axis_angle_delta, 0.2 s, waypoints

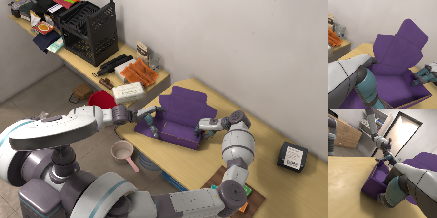R 733 -171 946, -4 26 -96, -26 93 26, 1, tips 23 41 152, 25 71 153, 9 55 84. L 687 24 942, 15 -85 -51, -97 -21 6, 119, tips 21 35 139, 30 -138 147, 6 -141 147. Base. Camera -294 -599 2486, 53 34 -77, 57 -82 3

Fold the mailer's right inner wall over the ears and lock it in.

right position: 0.0 0.0 0.1; rotation: 0.99 0.10 0.07 0.6; gripper: 0.1; thumb: 0.3 2.9 -1.1; index: 0.4 -2.4 -1.0; middle: 0.0 0.0 0.0
left position: 0.0 -0.1 0.0; rotation: 0.91 -0.12 -0.39 0.1; gripper: 11.9; thumb: 0.0 0.0 0.0; index: 0.0 0.1 0.0; middle: 0.0 0.0 0.0
base: 0.0 0.0 0.0
